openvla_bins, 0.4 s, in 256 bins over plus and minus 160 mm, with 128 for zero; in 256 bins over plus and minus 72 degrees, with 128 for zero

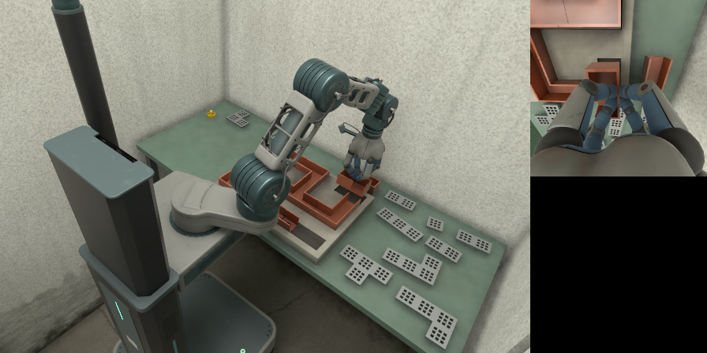R 305 -5 1173, -7 76 65, 99 0 11, 4, tips 0 -12 156, 11 0 157, 0 11 157, -11 0 157. Base. Camera 857, 6 -75 -66

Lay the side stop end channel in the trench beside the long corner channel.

129 132 131 127 130 129 0 127 128 128 128 128 128 128 128 128 128 128 128 128 128 128
